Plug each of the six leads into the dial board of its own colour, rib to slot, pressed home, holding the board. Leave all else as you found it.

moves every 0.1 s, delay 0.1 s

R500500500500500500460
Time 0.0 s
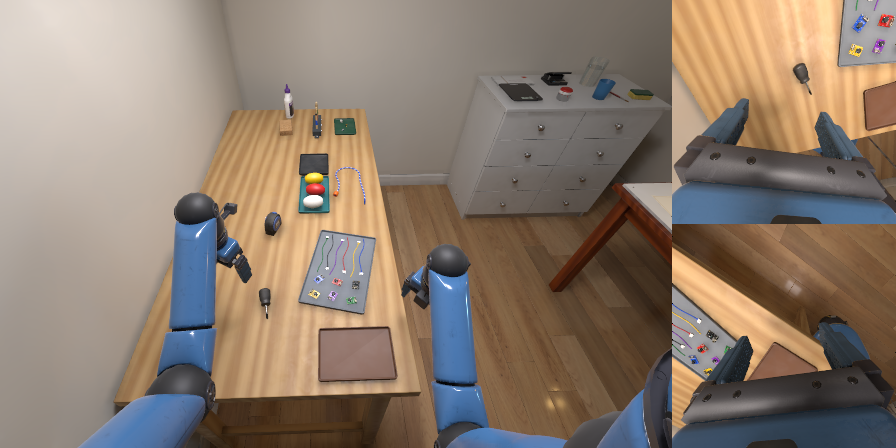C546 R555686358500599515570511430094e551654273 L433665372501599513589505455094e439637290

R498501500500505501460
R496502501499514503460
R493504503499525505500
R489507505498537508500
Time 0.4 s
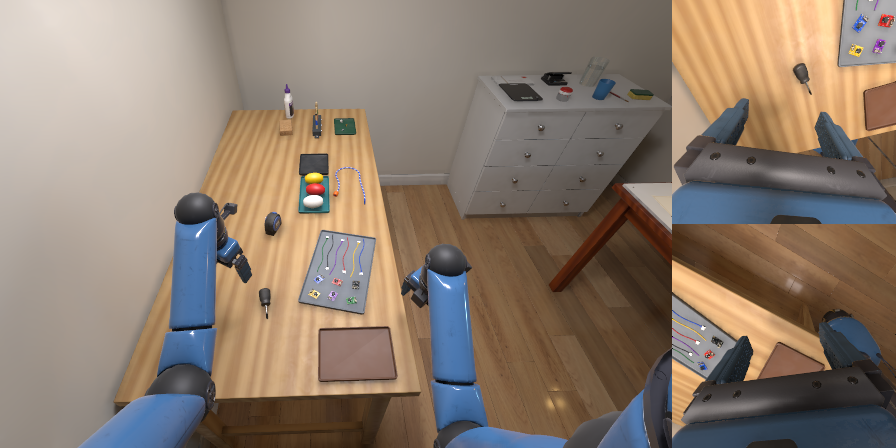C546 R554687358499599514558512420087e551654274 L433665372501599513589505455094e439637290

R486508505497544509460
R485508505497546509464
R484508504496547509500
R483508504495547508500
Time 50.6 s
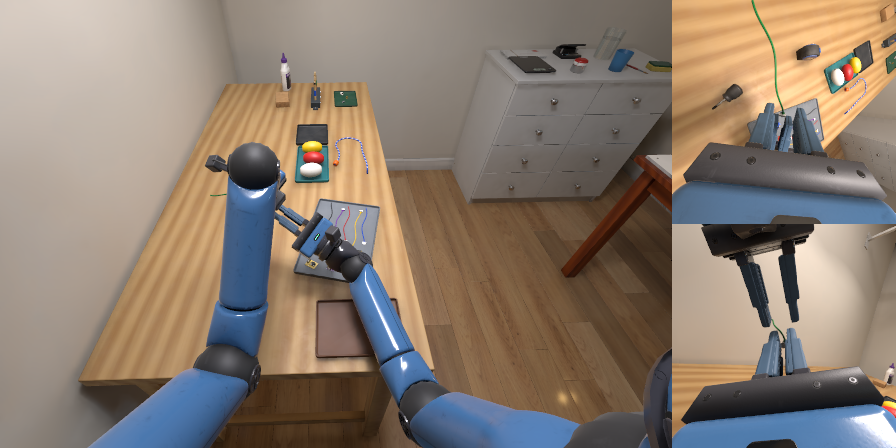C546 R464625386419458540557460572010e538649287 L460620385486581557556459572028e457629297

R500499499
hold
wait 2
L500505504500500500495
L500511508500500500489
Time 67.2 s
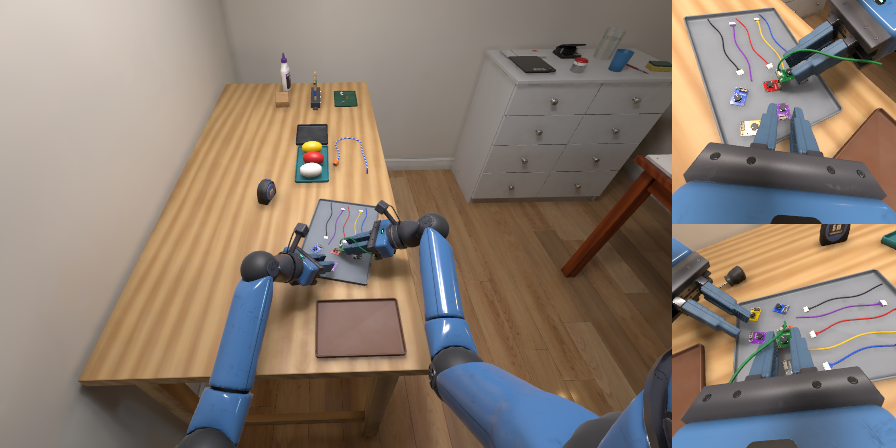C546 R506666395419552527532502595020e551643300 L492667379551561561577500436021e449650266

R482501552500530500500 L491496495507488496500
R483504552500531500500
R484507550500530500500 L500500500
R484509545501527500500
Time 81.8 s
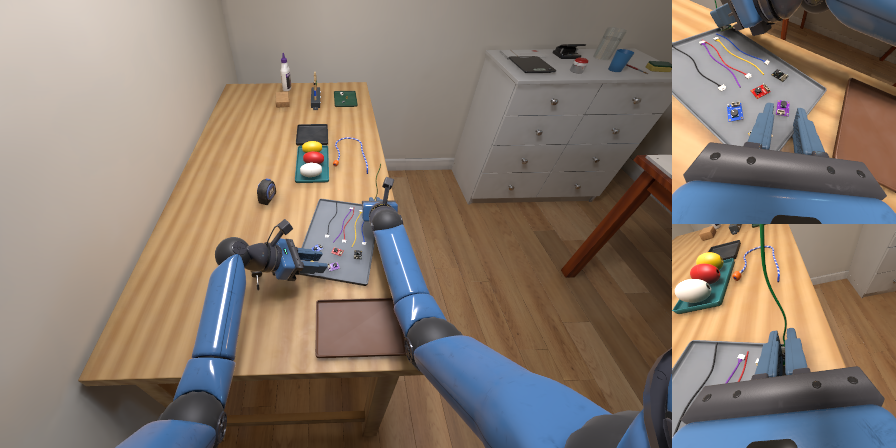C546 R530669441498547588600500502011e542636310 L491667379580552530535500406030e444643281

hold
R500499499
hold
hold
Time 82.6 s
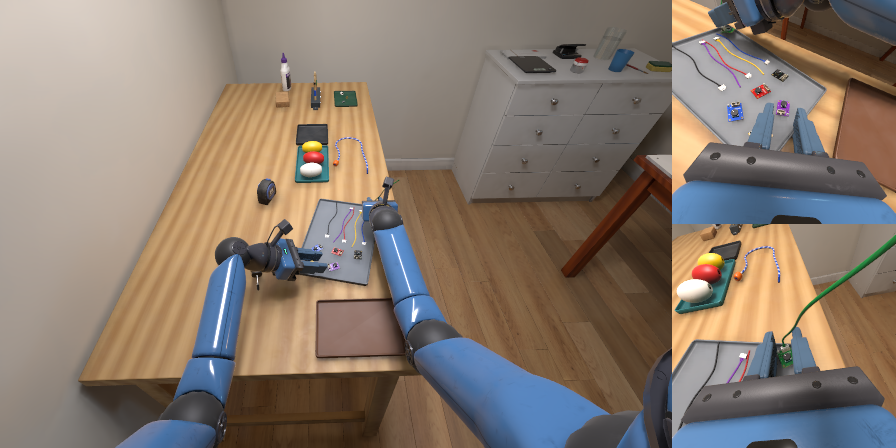C546 R530668440498547588600500502024e542637308 L491667379580552530535500406030e444643281

R500485474
R500485474
R500489479
R500492486
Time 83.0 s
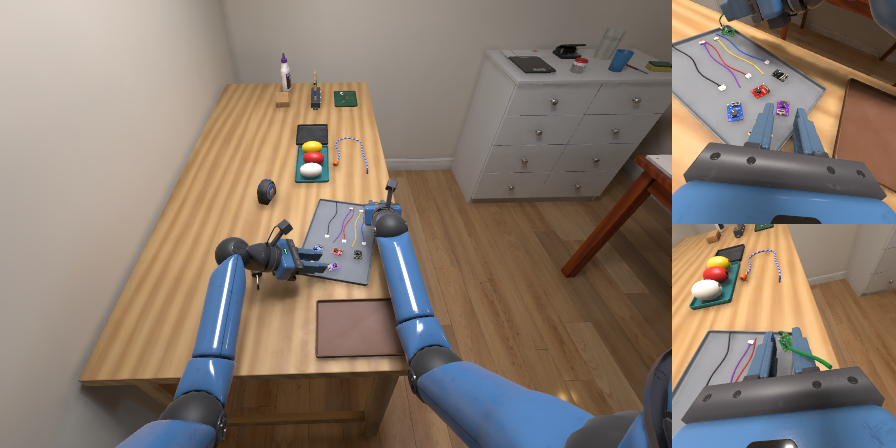C546 R530662429498547588600500502024e543644299 L491666379580552530535500406030e444643282

R500496493
hold
hold
R500498500
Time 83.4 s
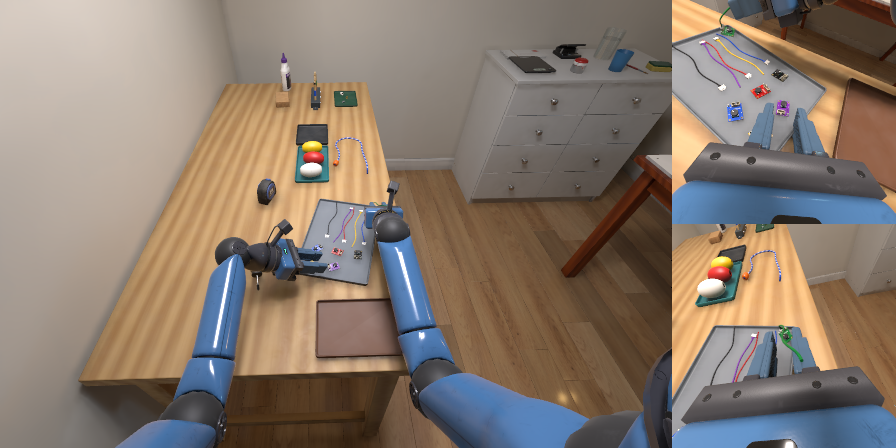C546 R530660425498547588600500502024e543646295 L491667379580552530535500406030e444643281

R500497500500500500476
hold
hold
hold
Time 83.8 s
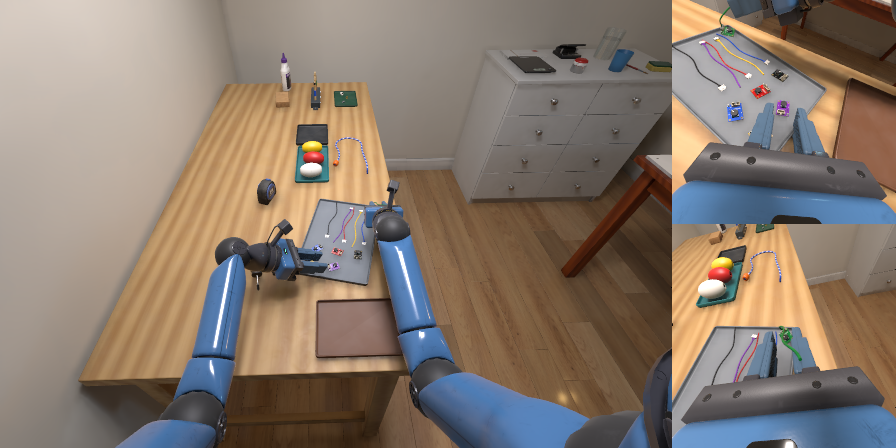C546 R530659425498547588600500502024e543646295 L491666379580552530535500406030e444643281

hold
hold
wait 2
R500499501
R499498503497501500500
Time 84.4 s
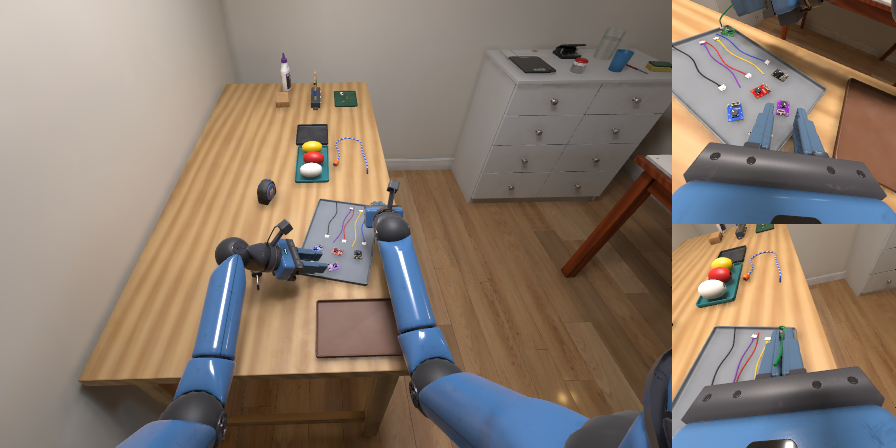C546 R530659425498547588600500502005e543646295 L491667379580552530535500406030e444643281

R498496506493501500500
R497496507492500500500
R497495507492500500500
R497495507492501500500
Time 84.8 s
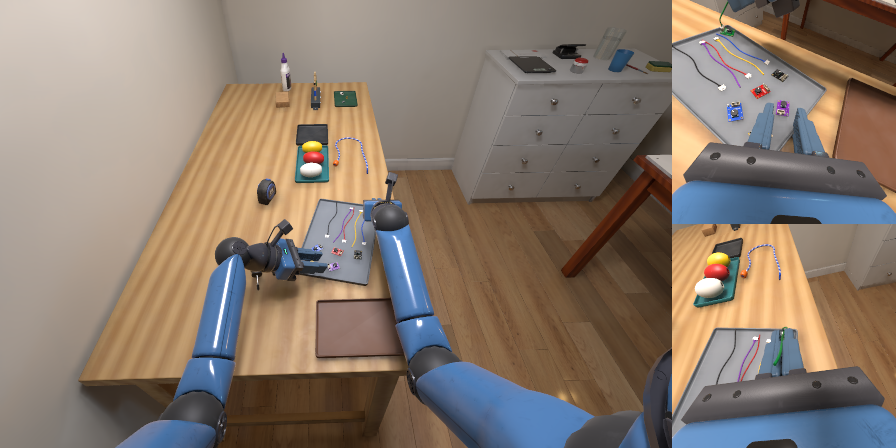C546 R529658428499554584600500501005e542642300 L491667379580552530535500406030e444643281

R497494506493501500500
R498493505493501499500
R498492505494500500500
R498493504496500500500
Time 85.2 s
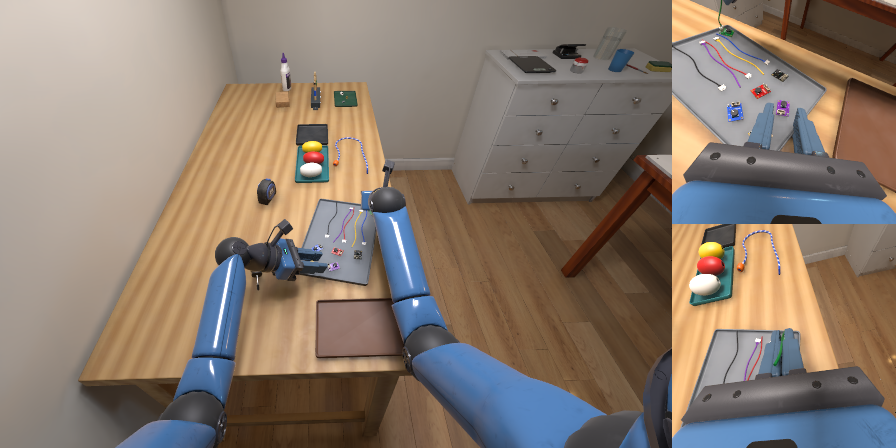C546 R528656430500563578600500500005e541637308 L491667379580552530535500406030e444643281

R499495502497500500500
R500497501498500500500
hold
R500499500
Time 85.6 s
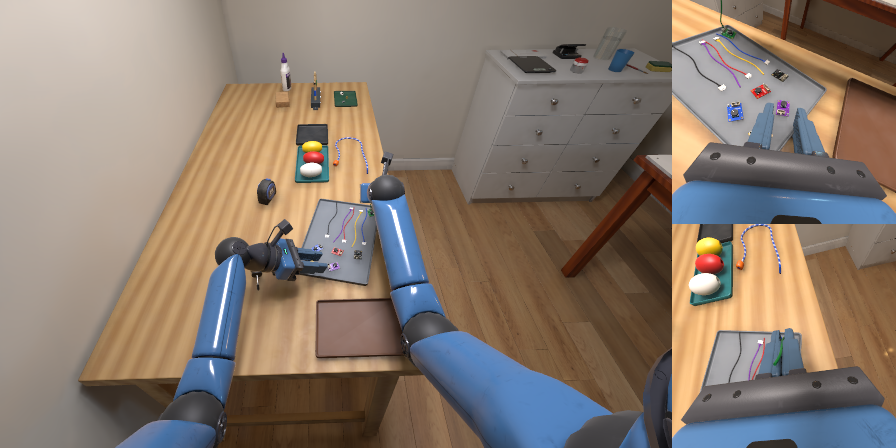C546 R528654432500567574600500500005e540634311 L491667379580552530535500406030e444643281

hold
hold
hold
hold
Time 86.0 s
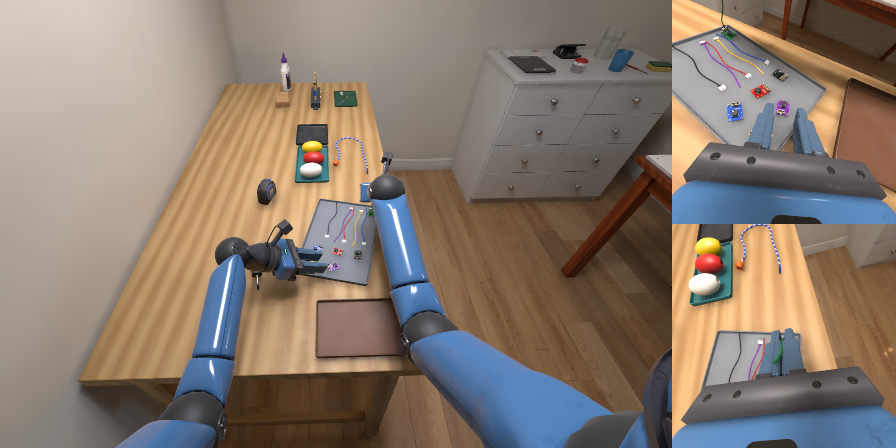C546 R528654432500567574600500500005e540634311 L491667379580552530535500406030e444643281

R504498500
R507498500
hold
hold
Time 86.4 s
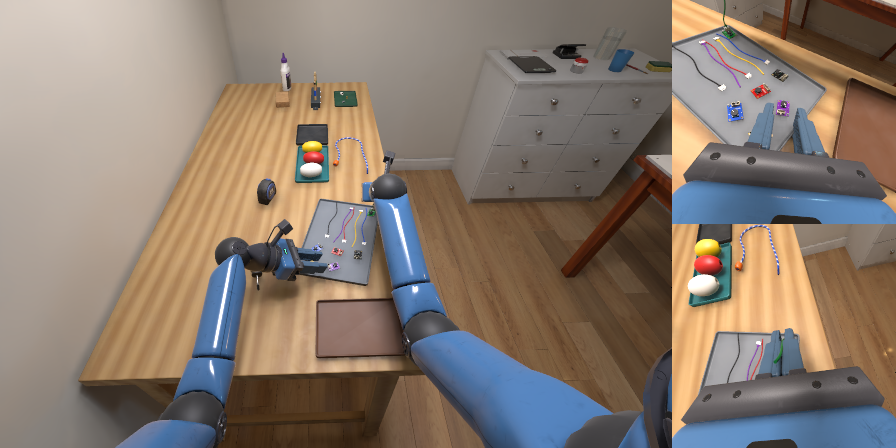C546 R529653432500567574600500500005e541634311 L491667379580552530535500406030e444643281

R500502500
R500504500
R500505500
R500504500
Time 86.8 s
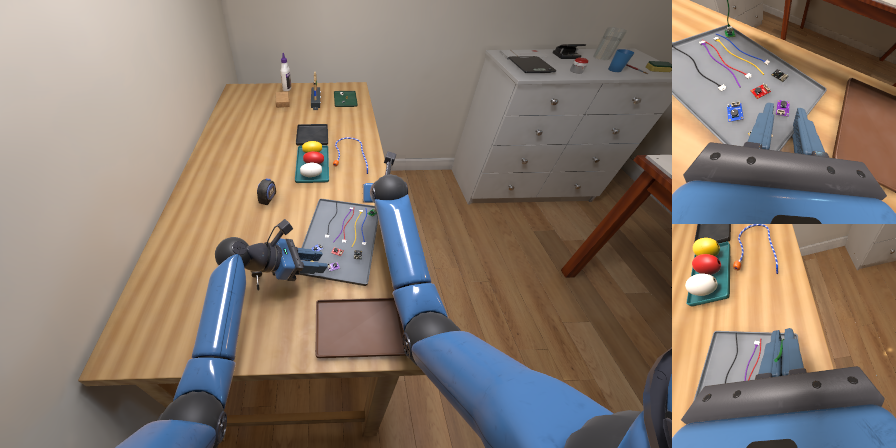C546 R530654432500567574600500500005e541634311 L491667379580552530535500406030e444643281

R500503500
R500501499500500500525
hold
hold
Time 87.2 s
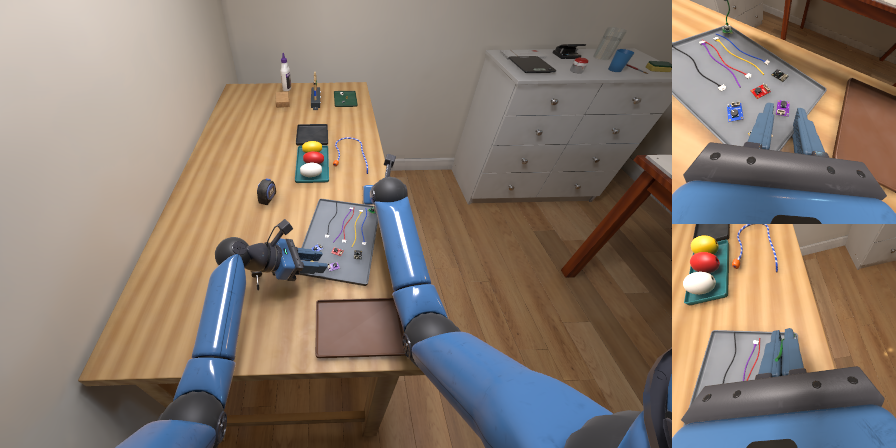C546 R529656432500567574600500500005e541635311 L491667379580552530535500406030e444643281

hold
hold
hold
hold
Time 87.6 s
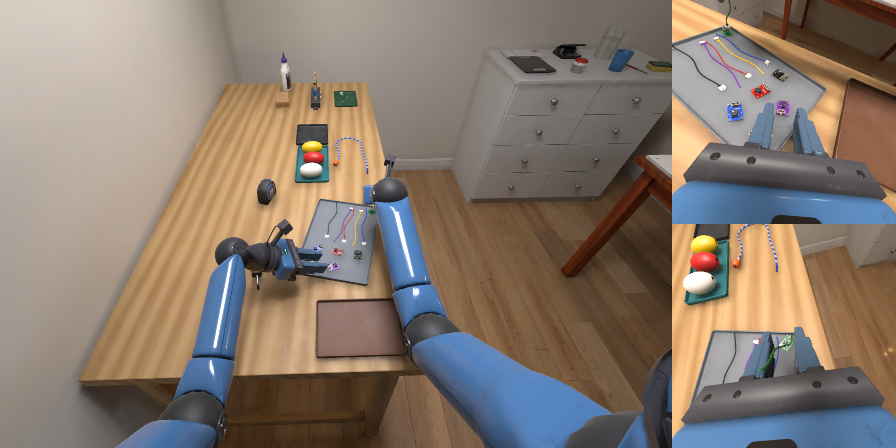C546 R529656432500567574600500500030e541635311 L491667379580552530535500406030e444643281

hold
R499503495
R498508490
R498511482
R498511475
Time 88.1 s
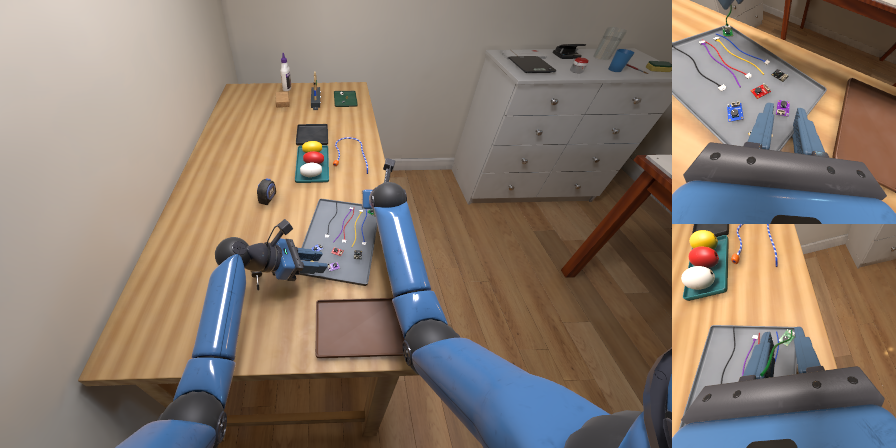C546 R529658429500567574600500500030e541636309 L491667379580552530535500406030e444643281

R498511469
R498509468
R498506472
R498503478
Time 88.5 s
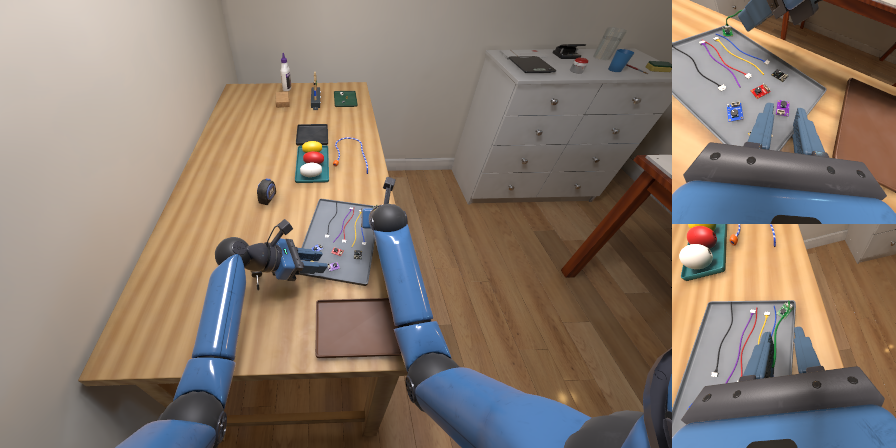C546 R528662415500567574600500500030e542644297 L491666379580552530535500406030e444643282

R499501488
R500501496
hold
hold
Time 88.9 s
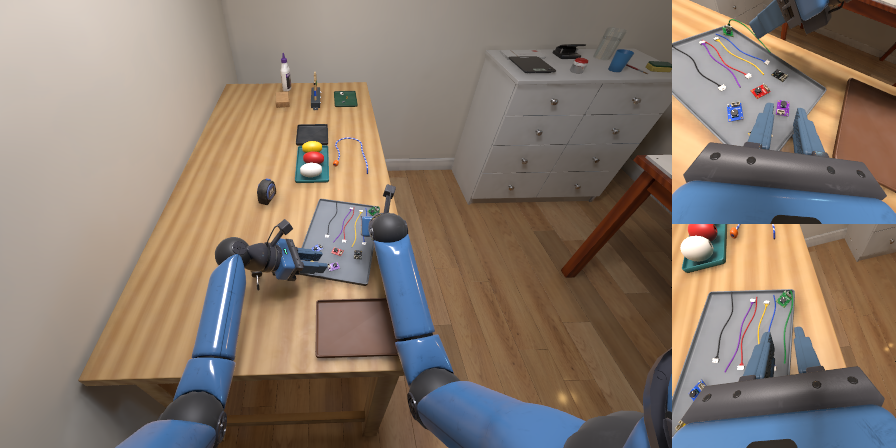C546 R528663411500567575600500500030e542647292 L491667379580552530535500406030e444643281

hold
hold
hold
hold
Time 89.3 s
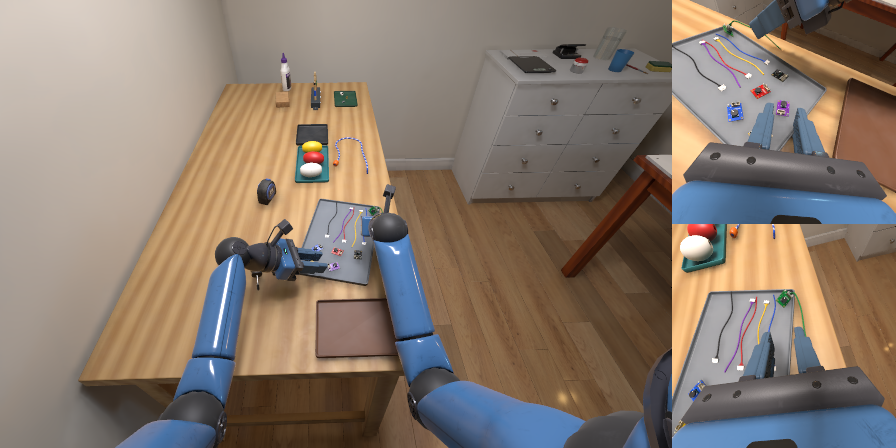C546 R528663411500567574600500500030e542647292 L491666379580552530535500406030e444643281

hold
hold
hold
hold
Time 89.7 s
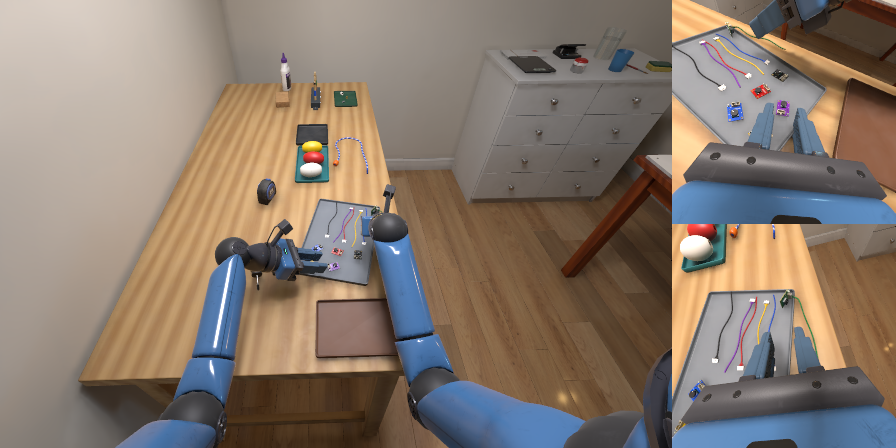C546 R528663411500567574600500500030e542647292 L491667379580552530535500406030e444643281

R495501491501502500500 L491500496
R489502481503504499500 L480500493
R482503468506505498500 L467499488
R478503459509507499500 L457499483
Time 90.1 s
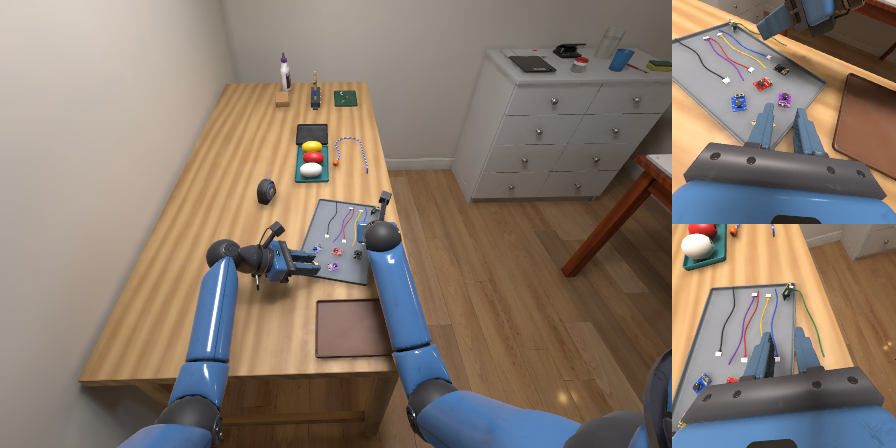C546 R524664405504564577600499496030e541649288 L485667377580552530535500406030e442644280

R478504459510506500500 L453499482
R481505466510504500500 L455500483
R489507481507502500500 L465500487
R495507494503501500500 L477500491
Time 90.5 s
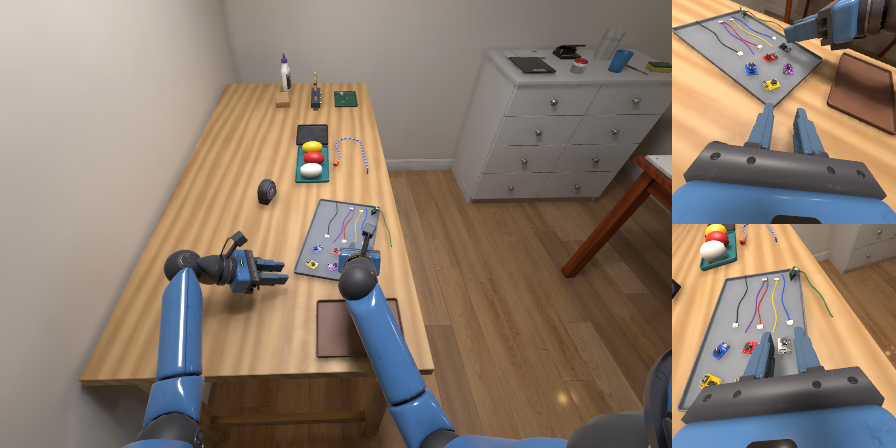C546 R515666389510553584599500488030e542654271 L465666370580552531535501406030e436646275

R499505499 L489500496
L497500499
hold
hold
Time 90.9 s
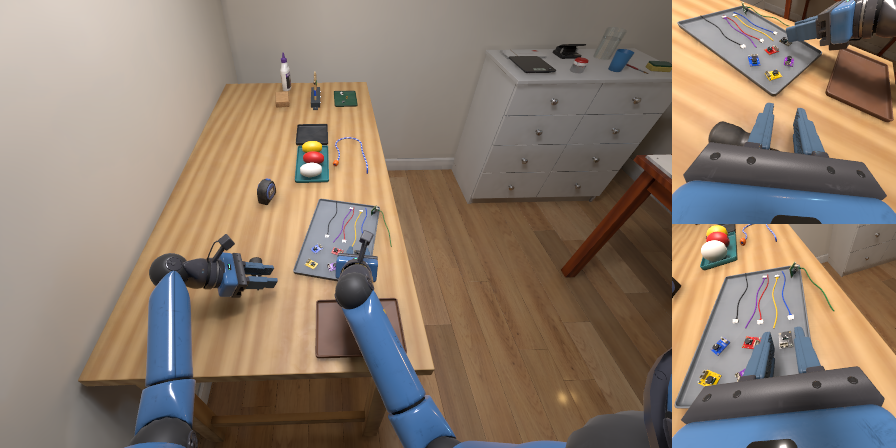C546 R515668388511552585599500488030e542655268 L461666368580552530535500406030e433647273

hold
R500505503
R500510505
R500510505
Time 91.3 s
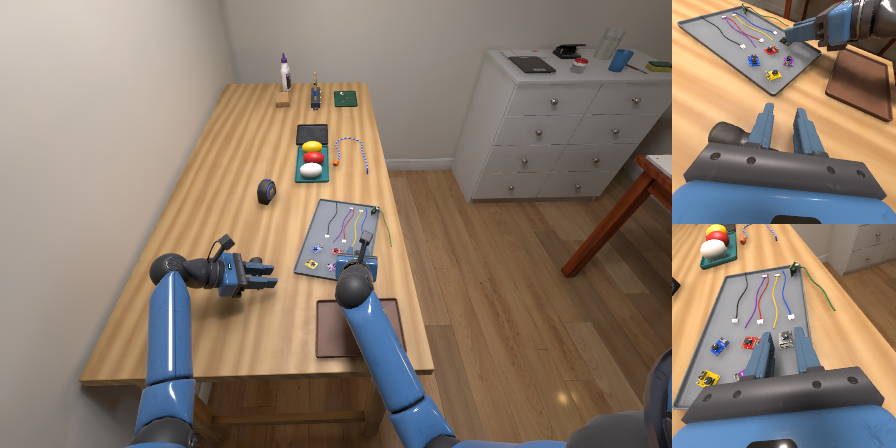C546 R515669389510552585599500488030e542655268 L461666368580552530535500406030e434647273

R500508503
R501505501
R501502500501500500470
hold
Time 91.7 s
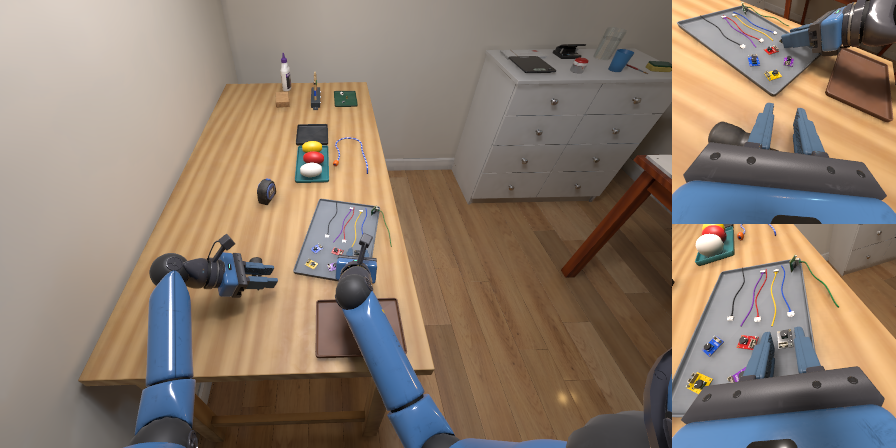C546 R515672390510551585599500488030e542655269 L461666368580552530535500406030e434647273

R500500499500500500500
hold
hold
hold
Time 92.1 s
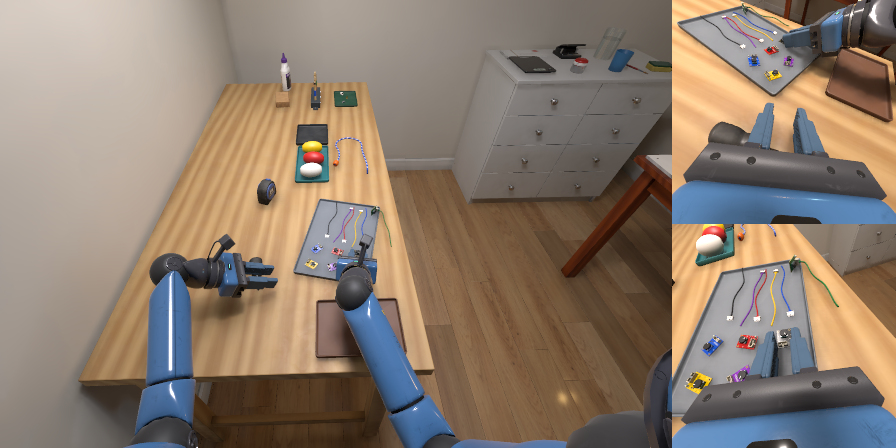C546 R515672390510551585599500488021e542655268 L461666368580552530535500406030e434647273

R500499500
R500496500500501500500
R499492500499504500500
R498489498498512500500
R498488496498523500500
